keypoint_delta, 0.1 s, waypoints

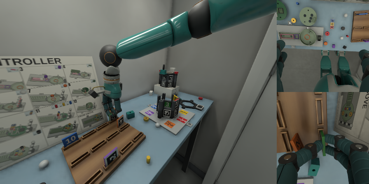R -114 232 346, -10 99 8, -75 -13 65, 0, tips 0 -7 144, 12 9 146, -12 9 146. L -312 -31 40, 0 100 0, 74 0 67, 126, tips 0 75 145, 12 -74 147, -12 -74 147. Base. Head -42 21. Camera 290, 0 36 93, 100 0 0

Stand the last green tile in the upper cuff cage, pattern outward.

R499499500502500501502500501t500530480i500476487m500476487 L500500500 B500500500 E502499
